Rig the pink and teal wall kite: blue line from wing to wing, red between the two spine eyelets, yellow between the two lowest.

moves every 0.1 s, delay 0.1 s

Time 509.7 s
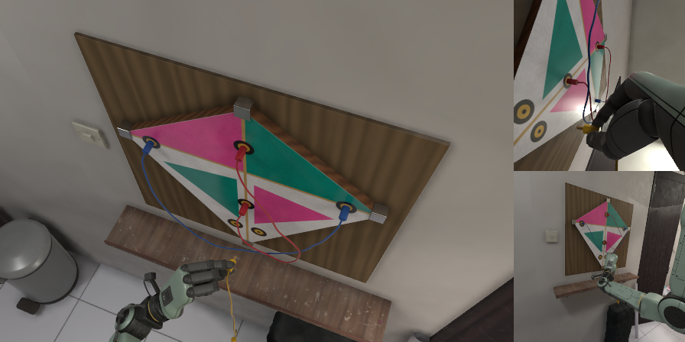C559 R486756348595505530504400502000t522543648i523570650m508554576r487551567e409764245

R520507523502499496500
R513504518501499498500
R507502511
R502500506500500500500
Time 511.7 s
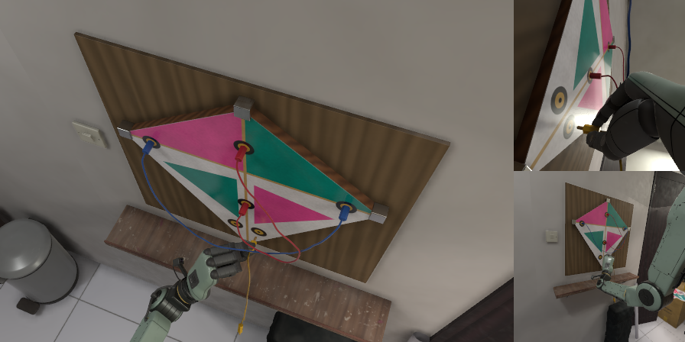C559 R496760360594496533496400498000t522544648i523570650m508554576r487551567e416762263

hold
hold
hold
R502500504499501500500
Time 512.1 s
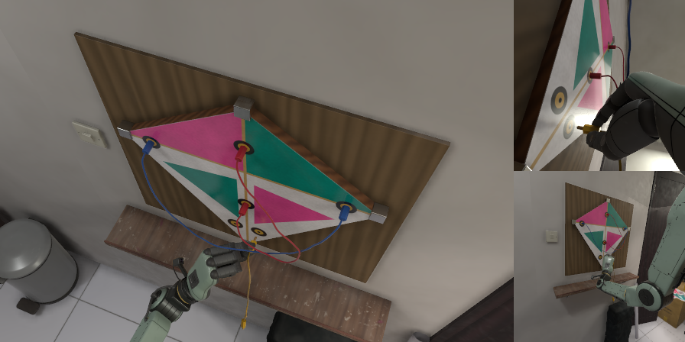C559 R496760360594496533496400498000t522544648i523570650m508554576r487551567e416762263

R504500508
R504500509
R504501507
R503500506
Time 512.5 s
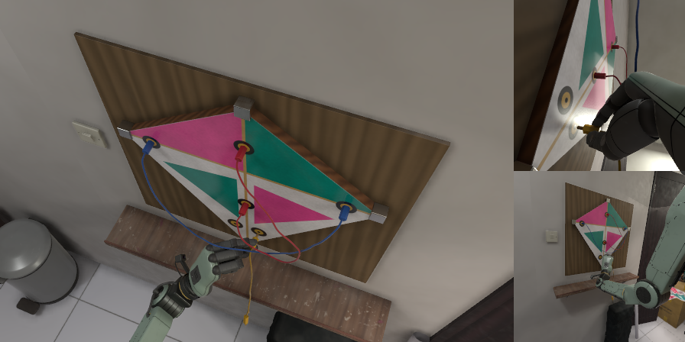C559 R498760362595496532496400499000t522544648i523570650m508554576r487551567e417762266

R502500505499500501500
R501501505
R502501504499500501500t503521492i502478491
R502501503
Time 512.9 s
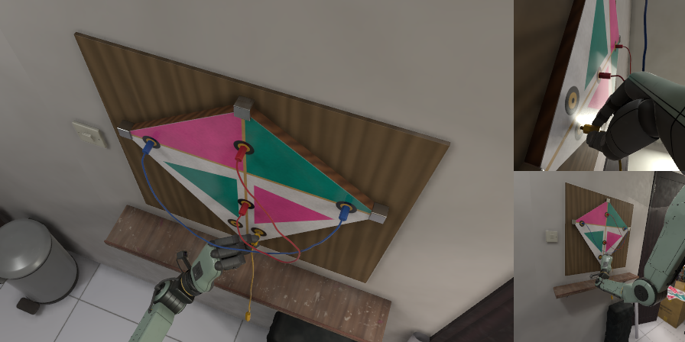C559 R498760364595497532497400500000t522544648i523570650m508554576r487551567e418761268

R501500502499500500500
hold
hold
hold
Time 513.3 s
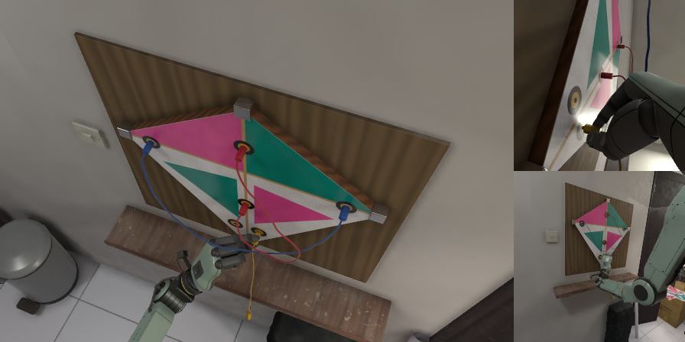C559 R499760365595497531497400501000t522543648i521570650m508554576r487551567e418761268

hold
hold
Rt503525490i505475489
Rt503529488i505472487
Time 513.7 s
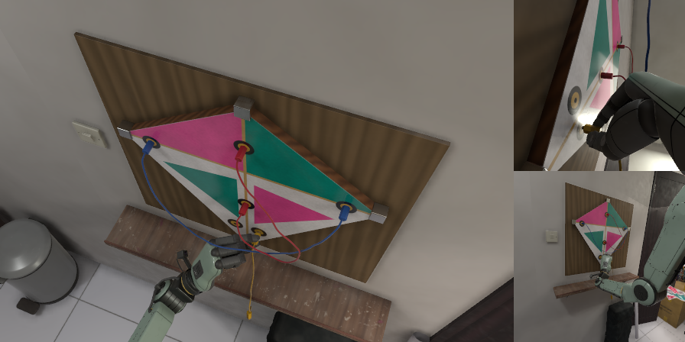C559 R499760365595497532497400501000t522543648i521570650m508554576r487551567e418761268

R502501503499500500500i506471487
R503501505498500501500
R503502506i505470486
R503503506
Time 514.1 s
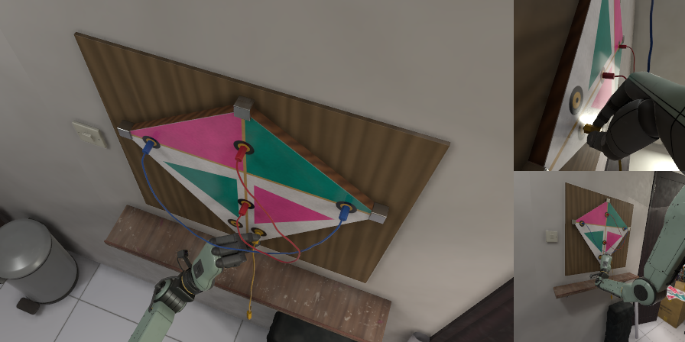C559 R499760366595498531497400502000t521544648i522569650m508554576r487551567e418761268

R504503506
R504503507
R504503507
R504503508
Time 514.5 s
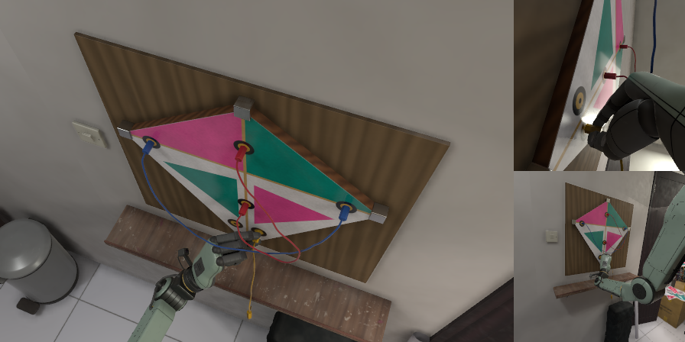C559 R499760367595498531497400502000t520544648i522570650m508554576r487551567e419761270

hold
R504503507
R504503506
hold
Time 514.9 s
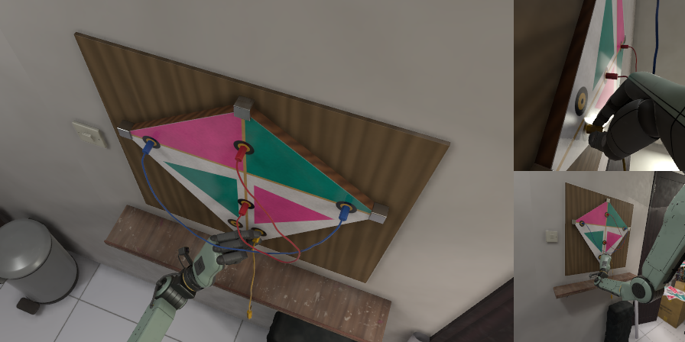C559 R500760367595498531497400502000t519545648i522570650m508554576r487551567e419761271

hold
R502502503
R501502501
R500502500
R499501499
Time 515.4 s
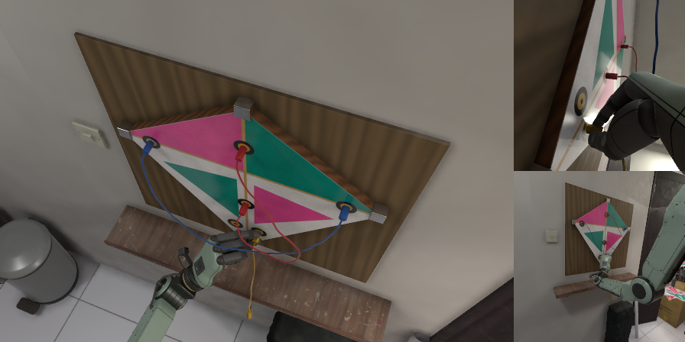C559 R500760367595498531497400502000t520544648i522570650m508554576r487551567e419761270

hold
hold
Rt504522492i503476490
Rt502507498i501492497
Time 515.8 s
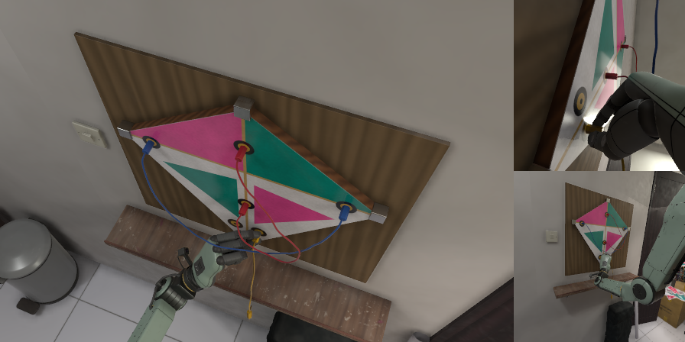C559 R499760367595498532498400502000t520544648i522570650m508554576r487551567e419761269

Rt500499500i501500500
Ri501501500
Rt500499500
Rt500499500i500500499
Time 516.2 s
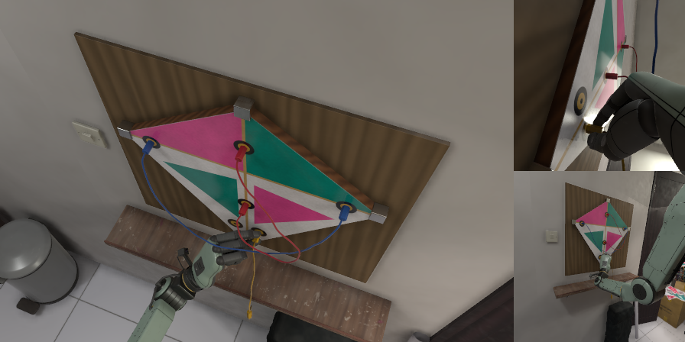C559 R499761367595499532498400503002t520543648i522573650m508554576r487551567e419761269

Rt500497500i500501500
Rt500493500i499505500m500499503r500499504
Ri499506500m500499504r500497507
Ri499504500m500499509r500498509
Rt500498501i499501500m500500505r500499507
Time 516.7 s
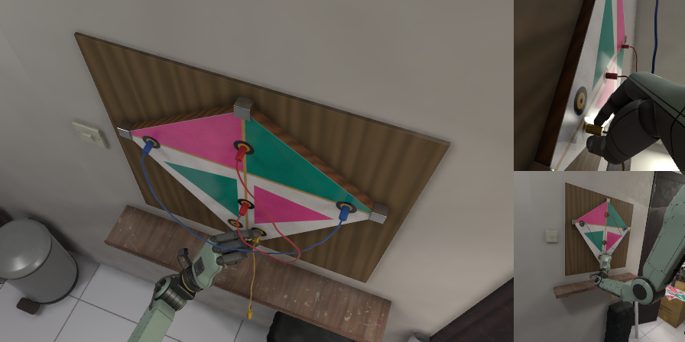C559 R499761367595499532498400503009t520537648i521577650m508553578r487550571e418761269

Rr500500505
R500500500m500500503r500500503
Ri500499500
Rr500500501
